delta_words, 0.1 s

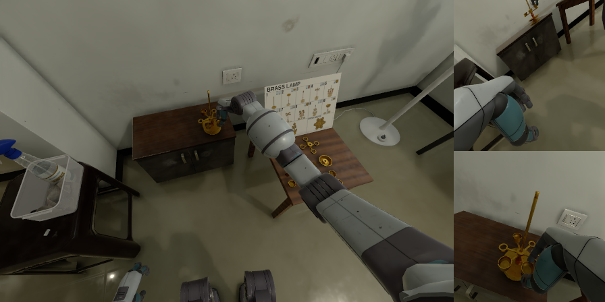R -39 696 628, -28 96 -7, -22 0 97, 15, tips 22 32 153, 23 81 154, 9 55 78. L -339 878 -87, 0 100 -1, 12 -1 -99, 45, tips 21 -25 153, 30 -91 154, 6 -91 154. Base. Head -7 58. Camera 1214, 0 85 53, 100 0 0

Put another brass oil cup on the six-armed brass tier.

R down 7 tipaway 0 close 15t501510498i501491498m500500500 L open 1t500500500 B500500500 E501500
